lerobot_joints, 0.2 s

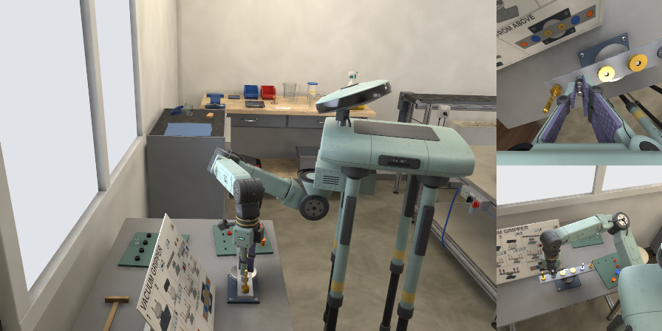R joints -10 112 -75 107 -64 97 128, 388 412 141, 0 0 -100, -11 -99 0, 11. Torso joints 616. Base. Camera 183 1428 860, 19 -91 -36, -98 -21 4
{"j1.pos": -10.0, "j2.pos": 112.1, "j3.pos": -75.2, "j4.pos": 106.7, "j5.pos": -64.3, "j6.pos": 96.7, "j7.pos": 127.5, "grip.pos": 9, "t1.pos": 616.4, "forward.pos": 0.0, "left.pos": 0.0, "turn_left.pos": 0.0}

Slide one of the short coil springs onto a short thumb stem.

{"j1.pos": -9.8, "j2.pos": 111.7, "j3.pos": -75.7, "j4.pos": 107.4, "j5.pos": -64.9, "j6.pos": 96.1, "j7.pos": 127.7, "grip.pos": 0, "t1.pos": 616.5, "forward.pos": -0.1, "left.pos": -0.1, "turn_left.pos": 0.0}
